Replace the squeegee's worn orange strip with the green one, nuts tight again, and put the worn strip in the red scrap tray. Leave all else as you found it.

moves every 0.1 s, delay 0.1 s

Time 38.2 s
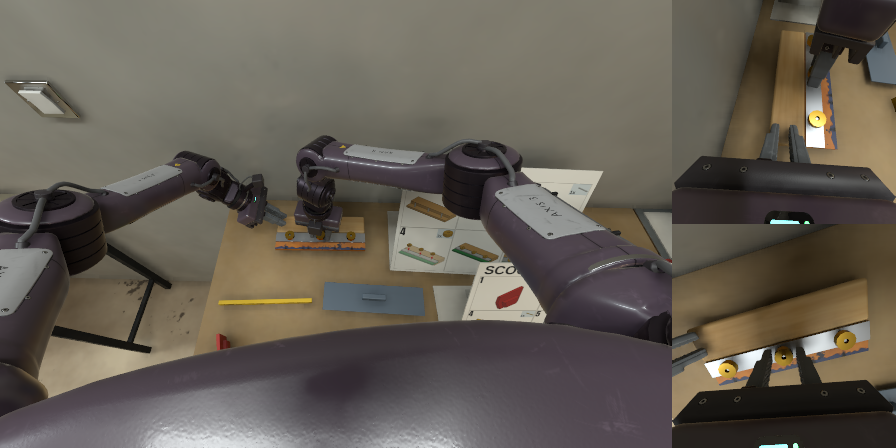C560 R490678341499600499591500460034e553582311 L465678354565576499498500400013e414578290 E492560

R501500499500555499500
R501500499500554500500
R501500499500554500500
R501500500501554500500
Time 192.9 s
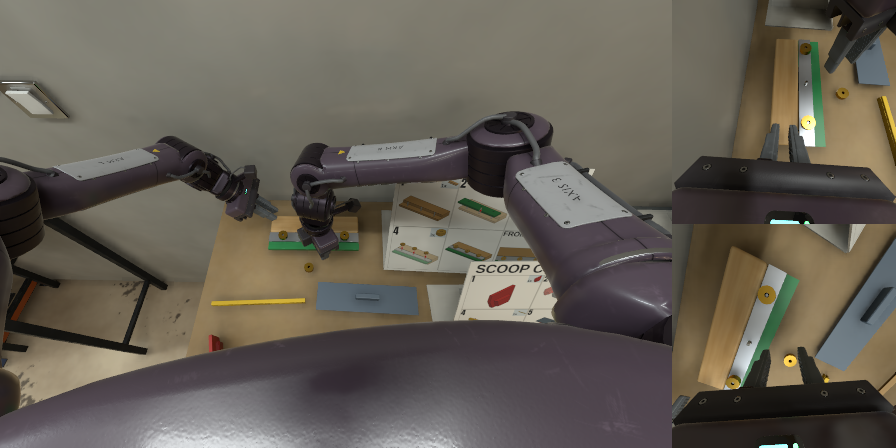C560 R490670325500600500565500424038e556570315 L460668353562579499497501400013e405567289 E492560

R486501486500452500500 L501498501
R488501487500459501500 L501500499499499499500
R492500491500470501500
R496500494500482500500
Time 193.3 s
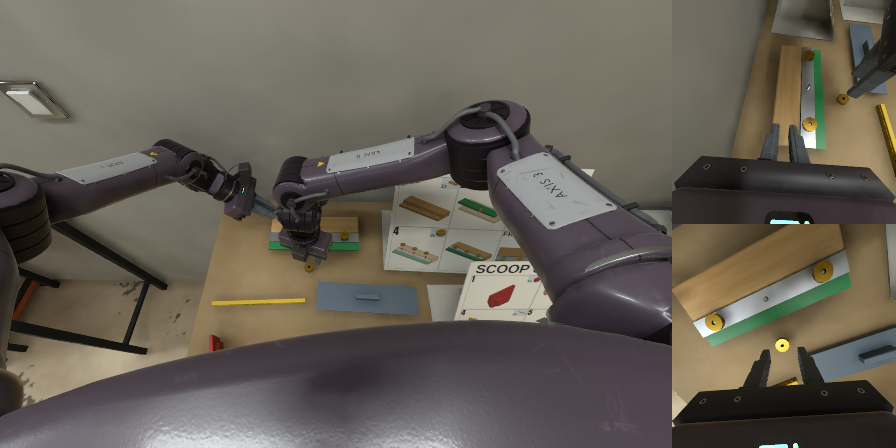C560 R484671320500600500597500477038e549567316 L460668353565576499500499400013e406568289 E492560

R498499497500492500500
hold
hold
hold
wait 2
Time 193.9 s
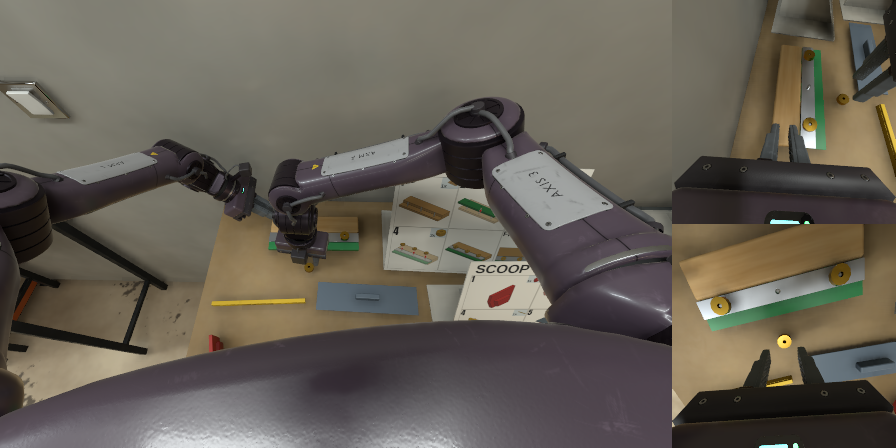C560 R483671319500600500599500484038e548567315 L460668353564576499499499400013e406568289 E492560

L502499499
hold
L502499498
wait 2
R502505499
R502511499
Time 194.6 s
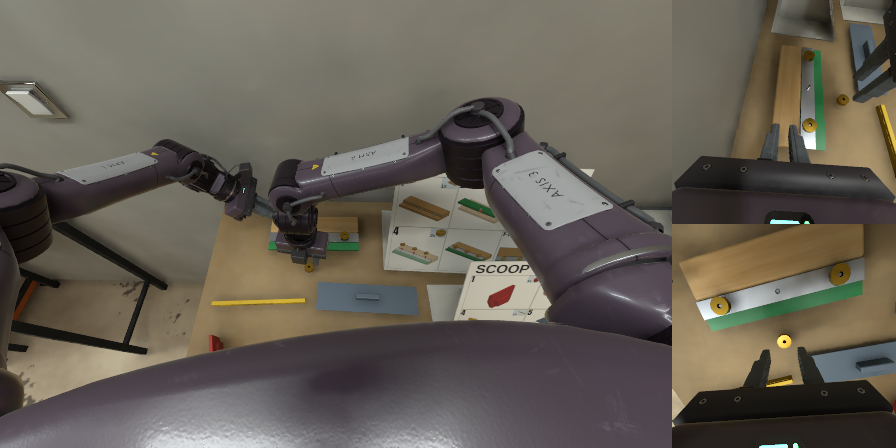C560 R483671319500600500599500483038e548568315 L460668353564576499499499400013e406568289 E492560

R501517499
R501522500
R501522500
R501518499
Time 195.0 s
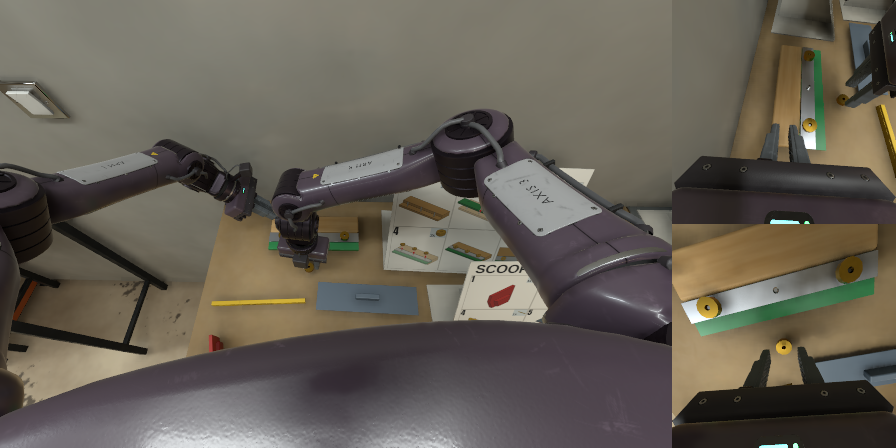C560 R483680320500600499599500483038e546573313 L460668353564576499499499400013e406568289 E492560

R501512499
R502506499
hold
R501500499
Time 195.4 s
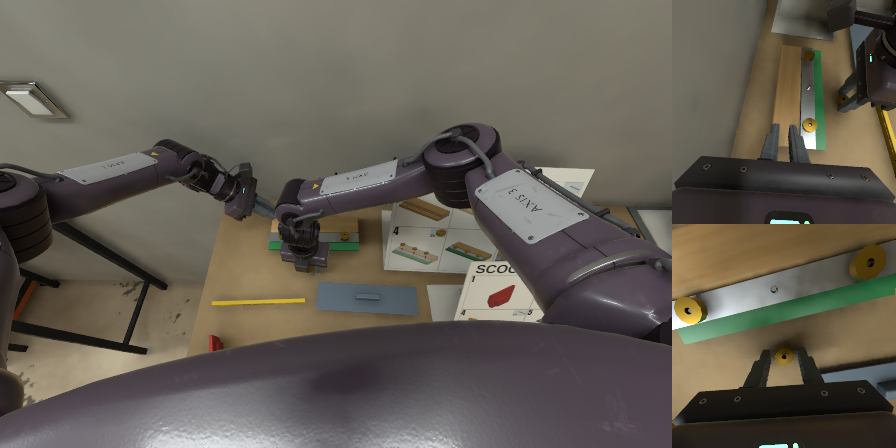C560 R483685320500600500599500484038e545575313 L460668353564576499499499400013e406568289 E492560

R501500499500500500475
hold
hold
hold
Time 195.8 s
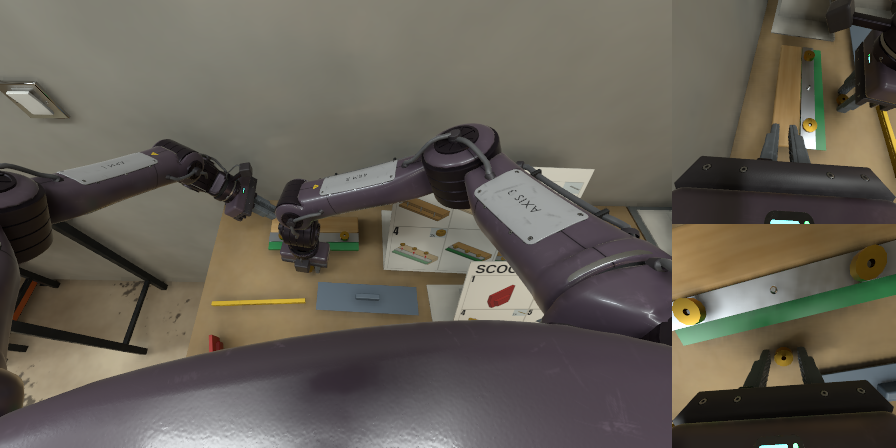C560 R483685320500600500599500483026e545575313 L460668353564576499499499400013e406568289 E492560

hold
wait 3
R501497499
R501494499500498500500
R501487499500492500500
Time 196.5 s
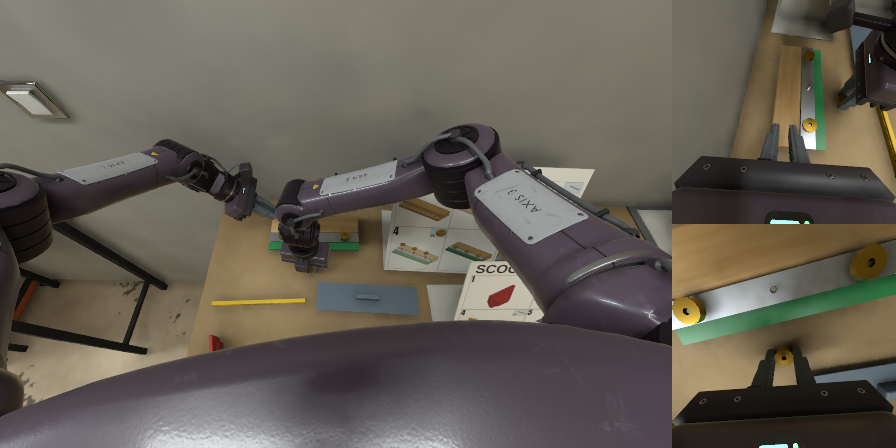C560 R483684320500600500599500484025e545574313 L460668353564576499499499400013e406568289 E492560

R501480499500484500500
R502474501500473500500
R502472503500463500500
R502477507500456500500
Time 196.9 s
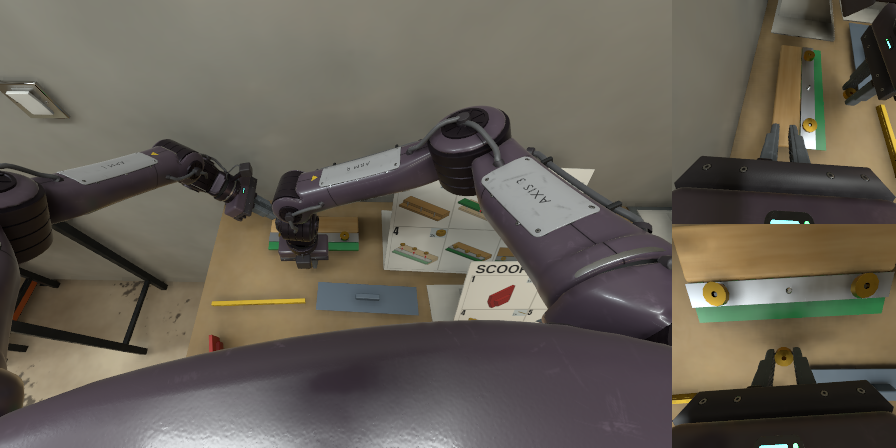C560 R483675320500600500599500516025e546565316 L460668353564576499499499400013e406568289 E492560

R503484511500451500500
R503491515500449500500
R503497518500448501500
R503499519500448501500e487481499
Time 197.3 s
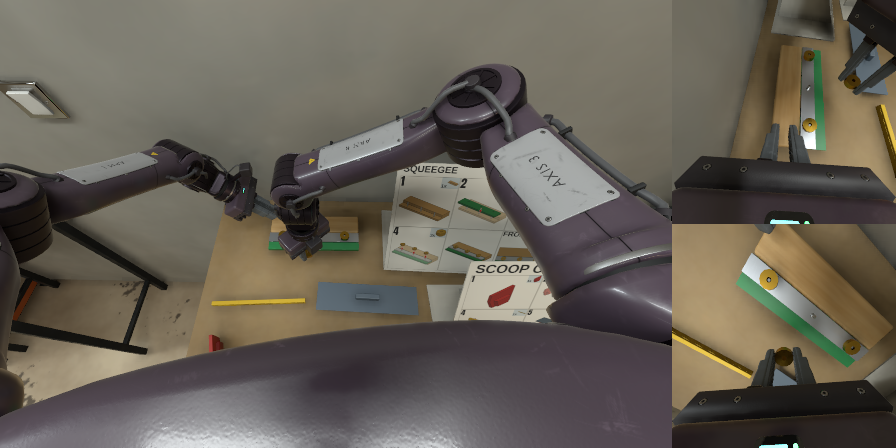C560 R484670326500600500561500579025e543555317 L460668353564576499499499400013e406568289 E492560

R504499520500448500500e490489498
R504499519500447500500e494499499 L501498499
R505499518500449500500e498505500
R504499517500454500500e499507499
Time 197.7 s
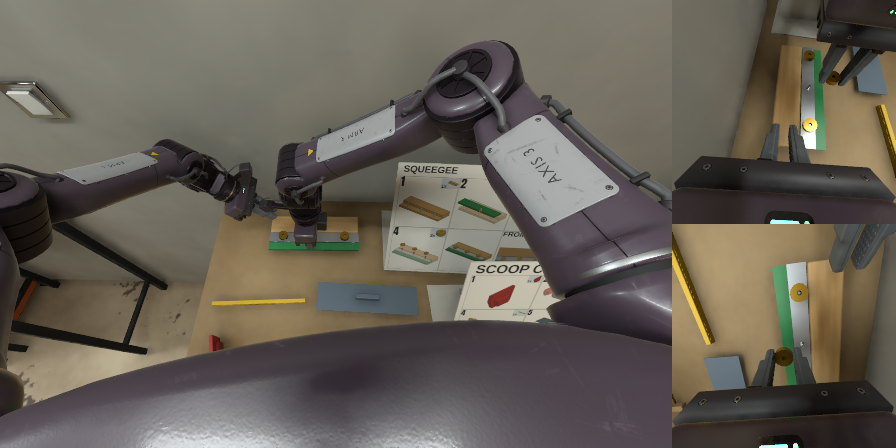C560 R485670335500600500485500599025e541552316 L460668353564576499499499400013e406568289 E492560

R504500513500461500500e498506499
R502499509500472500500e499505498
R501499505500483500500e500505498 L501499498
Re499505499
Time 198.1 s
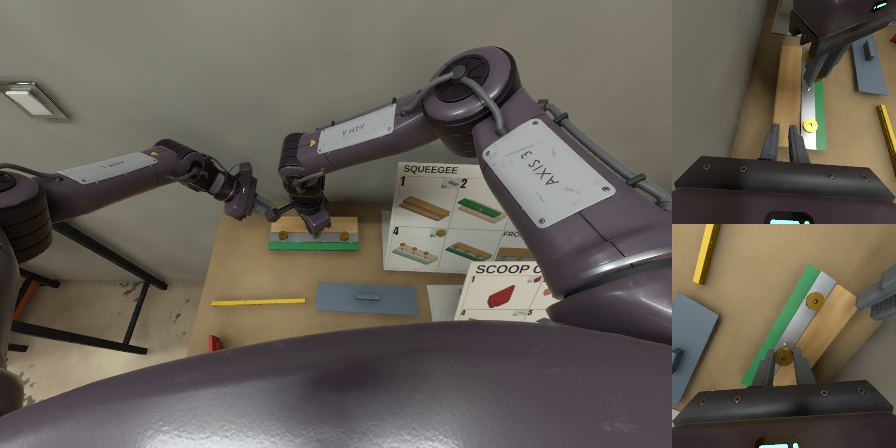C560 R486670341500600500438500578025e541554316 L460668353564576499499499400013e405568289 E492560

R502499499500498500500
R502499499
hold
hold
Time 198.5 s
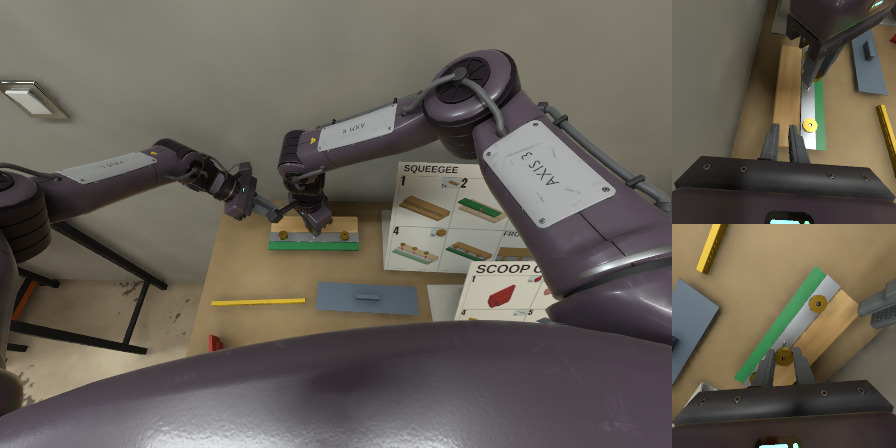C560 R486669341500600499435501576025e541554316 L460668353564576499499499400013e405568289 E492560

R501501499 L501502499
R501504498 L501506498501501500500
R501507498 L501511498
R501509498 L501514499
